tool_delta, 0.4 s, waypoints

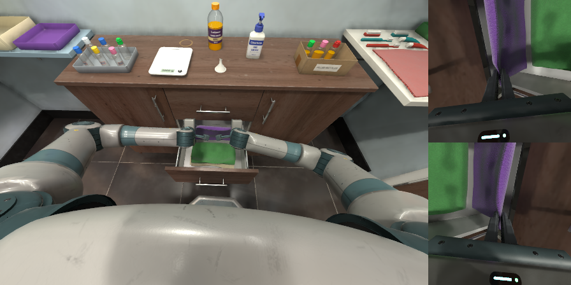R 109 680 485, 2 70 71, 2 -71 70, 8. L -115 680 491, 2 70 71, -3 71 -70, 8. Base. Head 4 60. Camera 1208, 0 87 50, 100 0 0

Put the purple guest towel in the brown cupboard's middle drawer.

R500367505551500500498 L500633505448500500498 B500500500 E500499
